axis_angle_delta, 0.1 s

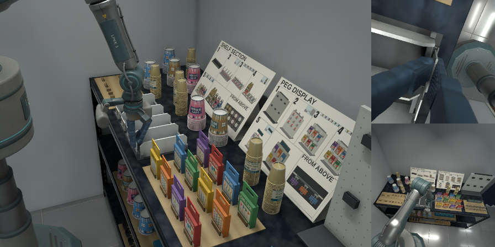R 503 -225 44, -2 0 -100, -100 0 2, 2. Base. Camera 255 -1256 746, 34 79 -51, 92 -38 2

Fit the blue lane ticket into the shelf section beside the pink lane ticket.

position: 0.0 0.0 -0.8; rotation: -0.41 -0.89 0.18 0.1; gripper: 0.0
base: 0.0 0.0 0.0
